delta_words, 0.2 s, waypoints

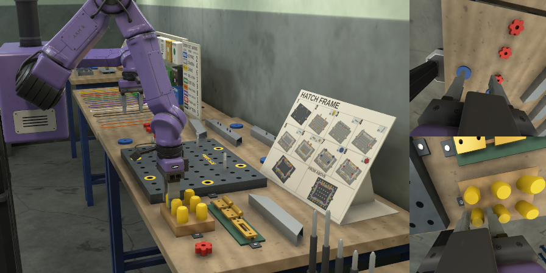R -96 518 1213, 0 100 0, 34 0 -94, 41. L -298 443 1967, 0 100 0, 95 0 32, 55. Base. Camera 1384, 0 27 96, 100 1 0

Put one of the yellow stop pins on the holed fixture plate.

R right 0 close 23 B500500500
